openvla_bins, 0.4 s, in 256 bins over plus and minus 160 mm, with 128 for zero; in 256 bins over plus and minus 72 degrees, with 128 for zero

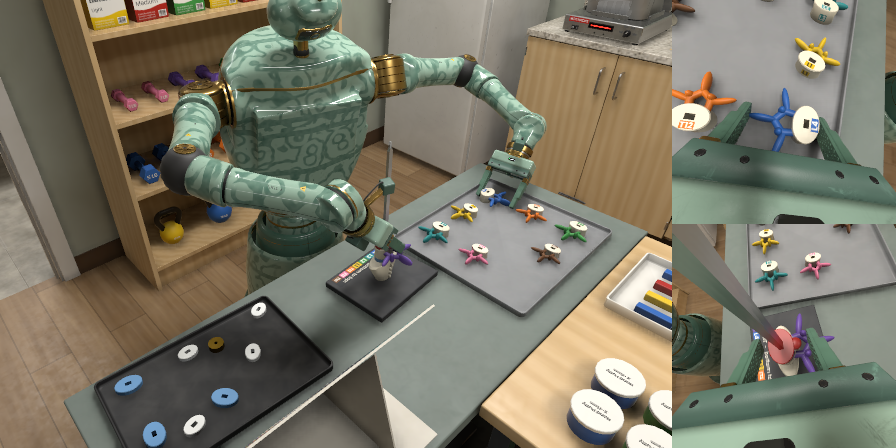R 104 34 1039, 49 31 81, 71 39 -58, 60. L 435 -71 1354, -44 90 1, -75 -37 54, 86. Base. Camera 1503, -1 -81 -58

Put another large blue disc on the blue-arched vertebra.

110 120 102 128 129 129 139 120 103 102 127 128 130 177 128 128 128
